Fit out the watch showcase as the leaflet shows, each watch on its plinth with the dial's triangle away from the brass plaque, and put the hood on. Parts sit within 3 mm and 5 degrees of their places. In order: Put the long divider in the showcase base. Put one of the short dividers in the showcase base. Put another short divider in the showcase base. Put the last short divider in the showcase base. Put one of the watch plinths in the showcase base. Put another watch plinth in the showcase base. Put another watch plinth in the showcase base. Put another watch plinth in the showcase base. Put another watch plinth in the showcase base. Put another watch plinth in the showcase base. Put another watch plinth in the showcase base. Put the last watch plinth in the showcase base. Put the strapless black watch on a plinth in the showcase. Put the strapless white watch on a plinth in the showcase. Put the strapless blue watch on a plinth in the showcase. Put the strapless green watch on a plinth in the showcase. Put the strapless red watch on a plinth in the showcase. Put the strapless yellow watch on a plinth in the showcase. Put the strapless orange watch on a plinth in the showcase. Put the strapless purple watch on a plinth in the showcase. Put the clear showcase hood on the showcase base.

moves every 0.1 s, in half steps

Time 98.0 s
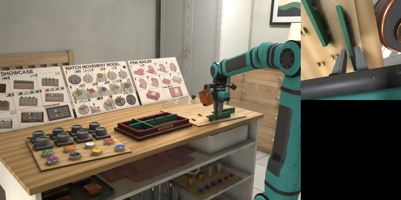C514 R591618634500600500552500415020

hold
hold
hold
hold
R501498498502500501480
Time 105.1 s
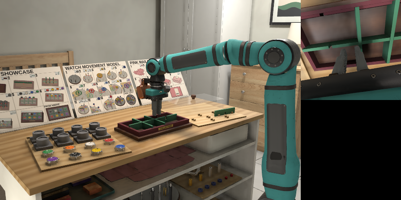C514 R513610609500600500430500428020

R628496566500446500500
R641498572500442500500
R649498574502438499500
R652498576502438499500
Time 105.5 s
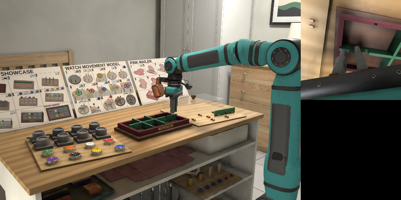C514 R535610621499600500457500410020

R651498576502438499500
R651498575502438499500
R650498576502436499500
R651498577502436498500
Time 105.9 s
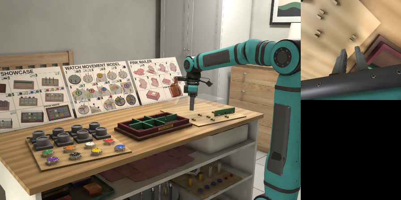C514 R556610632499600500487500401020

R651498577502436498500
R651498576502438498500
R650498576500438498500
R647500573500440498500
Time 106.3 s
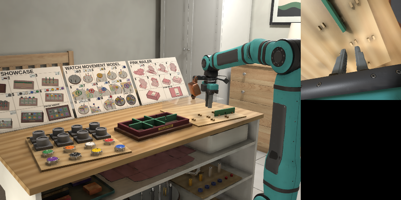C514 R580610645499600500522500403020

R632504567501444496500
R612510555503454497500
R580512537502468496500
R549512522501480498500
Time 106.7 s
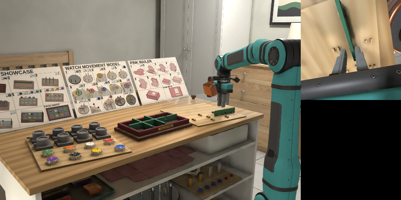C514 R601612655499600500550500413020

hold
R510502503
hold
hold
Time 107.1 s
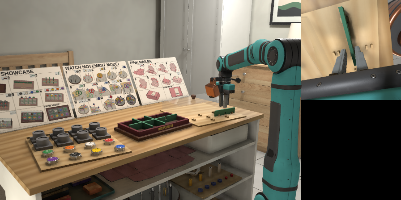C514 R603612656500600500552500415020

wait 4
R499496497
hold
hold
hold
R500500496
R500506496
R500516496
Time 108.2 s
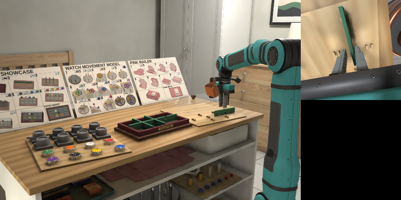C514 R602613656500600500552500415020

R499528497
R501538498
R501534498
R502524497
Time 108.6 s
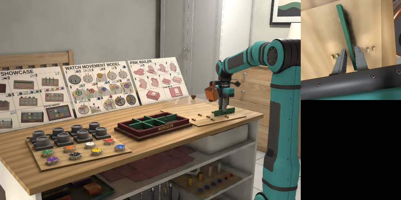C514 R602618656500600500552500415020

R502512497
hold
hold
hold
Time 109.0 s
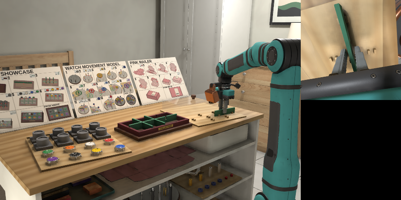C514 R602620656500600500552500415020

R499498497500500500480
hold
hold
hold
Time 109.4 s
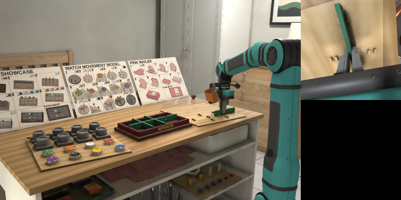C514 R602620656500600500552500415007

R501496498
R501486498
R501472498
R498444496
R492424493500504500500
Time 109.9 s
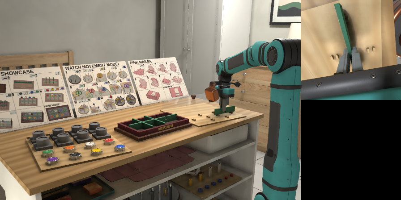C514 R602617656500600500552500415007

R474424484500514500500
R450440474500526500500
R415466460500542500500
R385484444500556500500
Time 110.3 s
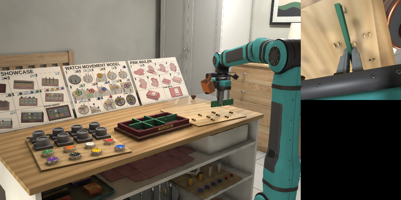C514 R595606653500600500541500409007

R365494435502566501500
R355496430501570503500
R351496428501572502500
R349496426500574502500
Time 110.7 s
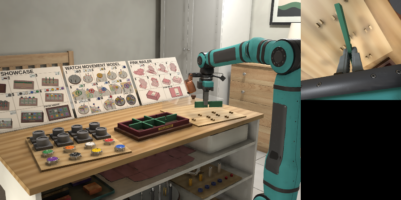C514 R573606642501600501504501400007

R349498426500574502500
R349498428500576502500
R349498426500574502500
R351498428501574502500
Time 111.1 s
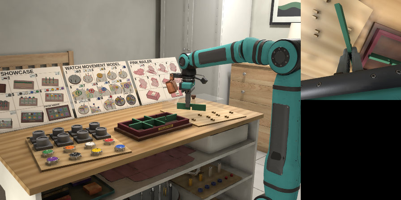C514 R548606631501600501463501407007

R355498429501572502500
R363500434499568503500
R387504446499556503500
R415508459500542503500
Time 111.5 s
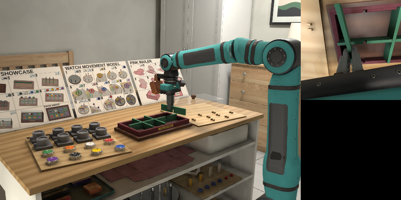C514 R526606620501600500431501428007

R450508474500526503500
R474510484
hold
hold
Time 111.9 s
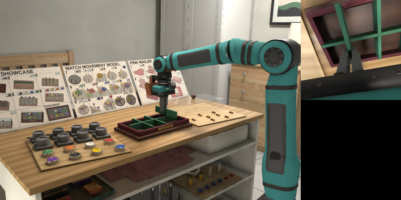C514 R519608617500600500423500436007

hold
hold
R501500498
R501504498
R501510498
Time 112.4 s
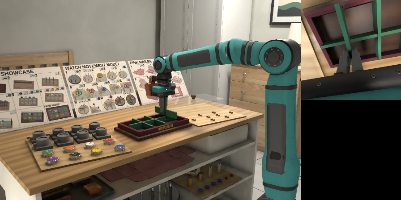C514 R519609617500600500423500436007

R501514498
R501516498
R501516498
R501514498
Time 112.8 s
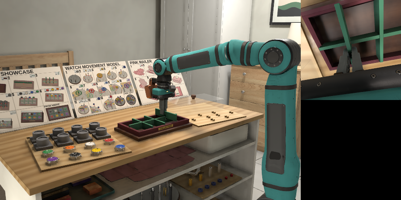C514 R519612617500600500423500436007

R501510498
hold
hold
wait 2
R500506497
